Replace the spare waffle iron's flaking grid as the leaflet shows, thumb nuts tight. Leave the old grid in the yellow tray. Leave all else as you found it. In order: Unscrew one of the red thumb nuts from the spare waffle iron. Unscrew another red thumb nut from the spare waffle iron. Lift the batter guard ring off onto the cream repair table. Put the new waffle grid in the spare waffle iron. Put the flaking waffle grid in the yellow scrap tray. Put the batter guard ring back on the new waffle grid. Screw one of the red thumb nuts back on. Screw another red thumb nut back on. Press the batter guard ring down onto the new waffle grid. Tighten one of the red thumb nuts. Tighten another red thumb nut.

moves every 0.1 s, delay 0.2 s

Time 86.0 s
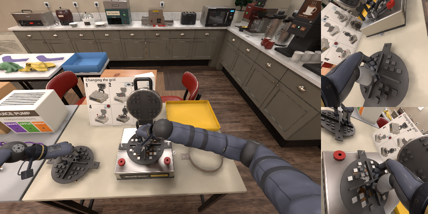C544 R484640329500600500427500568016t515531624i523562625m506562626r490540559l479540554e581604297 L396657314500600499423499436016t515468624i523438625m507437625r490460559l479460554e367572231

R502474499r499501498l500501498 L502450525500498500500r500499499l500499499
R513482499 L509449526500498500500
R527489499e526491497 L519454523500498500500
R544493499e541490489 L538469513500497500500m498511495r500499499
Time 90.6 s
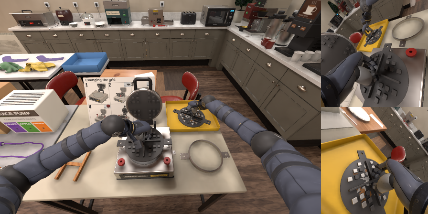C544 R554660396502600501469499595016t514531624i524562625m506562626r490543556l478542551e590595300 L485634329500600500433500426016t515468624i523438625m507437625r490458556l478458551e398602274

L500502499
R500498499
hold
hold
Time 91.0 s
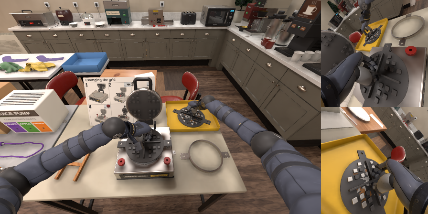C544 R554660396502600501469499595016t514531624i524562625m506562626r490543556l478542551e590595300 L485637329500600500433500426016t515468624i523438625m507437625r490458556l478458551e398603273

R500499499t501512496i499495498m500494497 L500503499
R500498499t500499500i500499500m500499500 L500508499
R500497499t500499500i500502500m500502500 L500511499e499502497
R500495499t500498500i500503500m500503500 L500511499t502482494i499508497m499508497r500499500e499501497
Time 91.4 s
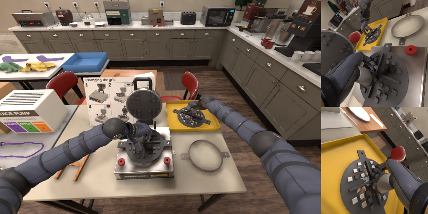C544 R554660396502600501469499595017t514530624i523562625m506562626r490543556l478542551e590595300 L485638329500600500433500426016t515468624i523438625m507437625r490458556l478458551e398603273

R501491499t500497500i500504500m500504500 L500505499t501494498i500503499m500503499r500499500
R501486499t500495500i500506500m500507500r500499502l500499501 L500499499t500501500i500499500m500499500r500501500
R500481499t501496500m500505500r500499504l500499503 L500498499t500502500i500498500m500498500r500501500
R500476499t501498500i500503500m500503499l500499503 L500496499t500503500i500497500m500497500
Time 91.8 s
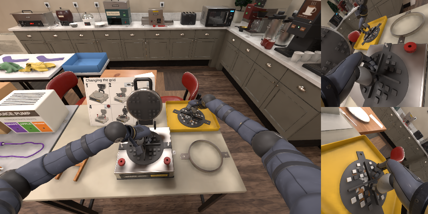C544 R555658396502600501469499595024t514527624i523566625m506566626r490543556l478542551e591595300 L485642329500600501433501426017t515469624i523437625m507436625r490457556l478458551e399604272

R500474500t501500500m500500499r500499507l501498506 L500489499t500504500i500496500m500496500
R500474500r500499505l501499504 L500483499t500505500i500495500m500495500r500500503l500501501
R500480499r500499505l500500503 L500481500i501496500m500498500r500501504l501502505
R500486500r500500502l500500502 L500482500i501498500r500501507l500501504
